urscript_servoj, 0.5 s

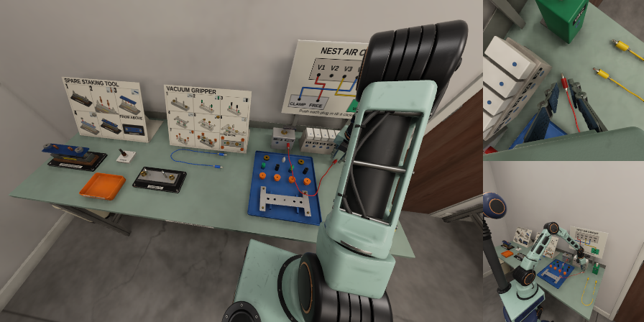R joints -8 40 -25 101 24 29 -2, 590 -135 51, 23 -12 -96, -48 -88 0, 26. Torso joints 381. Base. Camera -9 157 650, 58 18 -79, 30 -95 0
servoj([-0.1322, 0.7042, -0.4436, 1.7580, 0.4257, 0.5057, -0.0266])
rq_move(208)
set_torso([0.381])
set_base([0.000, 0.000, 0.0000])

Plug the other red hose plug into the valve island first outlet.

servoj([-0.1035, 0.7522, -0.4049, 1.7625, 0.4489, 0.4456, -0.0470])
rq_move(209)
